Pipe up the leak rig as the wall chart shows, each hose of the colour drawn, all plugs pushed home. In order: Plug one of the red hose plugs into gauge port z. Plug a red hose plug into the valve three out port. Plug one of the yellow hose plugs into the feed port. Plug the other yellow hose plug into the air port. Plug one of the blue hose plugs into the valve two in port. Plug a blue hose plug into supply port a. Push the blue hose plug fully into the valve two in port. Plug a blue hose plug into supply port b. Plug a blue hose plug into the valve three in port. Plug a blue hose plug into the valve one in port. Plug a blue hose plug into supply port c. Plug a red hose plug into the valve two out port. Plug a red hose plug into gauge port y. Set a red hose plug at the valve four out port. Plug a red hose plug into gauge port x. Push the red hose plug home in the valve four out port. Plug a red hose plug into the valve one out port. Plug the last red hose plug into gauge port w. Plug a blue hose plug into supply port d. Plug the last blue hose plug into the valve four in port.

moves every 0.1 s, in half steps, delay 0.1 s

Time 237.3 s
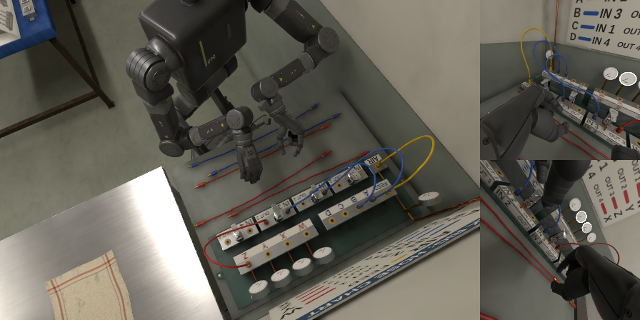C568 R494743328476590463553480418010t515529625i515564625m506544574r490540566l478539559e424741363 L529724342491572431403510523013t515473624i515434625m507457574r490460566l479461560e561705437

R499514551493482532500
R500516558493480532500
R499520564493480532500
R498522565493480532500e505508546
R497520561494482529500e501510562
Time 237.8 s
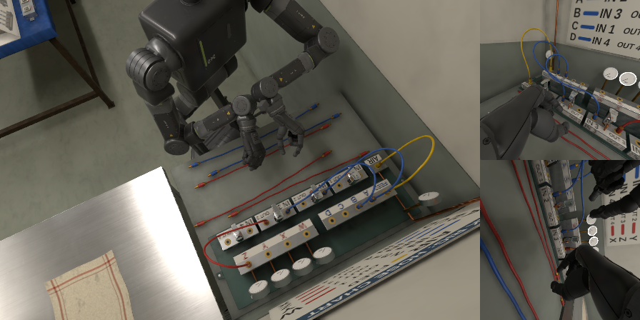C568 R493747341461578452569491428010t515529625i515564625m506544574r490540566l478539559e426742366 L529724342491572431403510523013t515473624i515434625m507457574r490460566l479461560e561705437

R496516554495486525500e498506562
R497510534496492517500e498502544
R500504516498496507500e498502528
R500502506500498503500e497502515
hold
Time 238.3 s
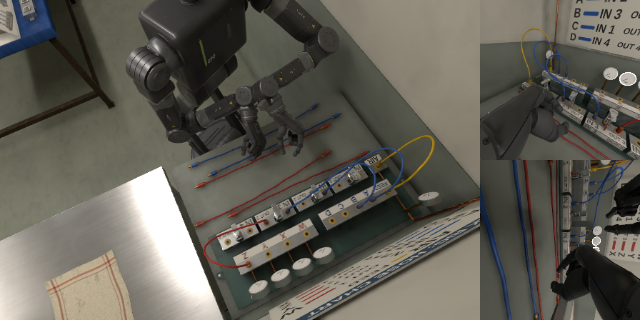C568 R493750351453570445576500435010t515529625i515564625m506544574r490540566l478539559e426743378 L529724342491572431403510523013t515473624i515434625m507457574r490460566l479461560e561704437

hold
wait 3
R500500497
hold
hold
hold
